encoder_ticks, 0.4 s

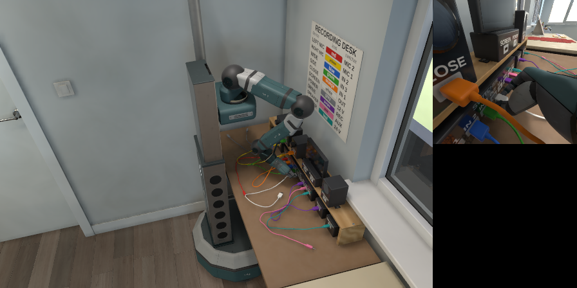R joints 44 97 126 -95 54, 301 -184 47, 64 6 -76, 9 -100 0, 5, tips 15 33 124, 15 61 125, 7 45 63. Torso joints 802. Base. Camera -246 -1338 1219, 11 79 -60, 97 -21 -9
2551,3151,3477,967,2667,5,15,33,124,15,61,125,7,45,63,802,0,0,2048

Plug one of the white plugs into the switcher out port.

2552,3151,3475,968,2666,0,20,51,118,17,46,120,7,45,63,802,0,0,2048
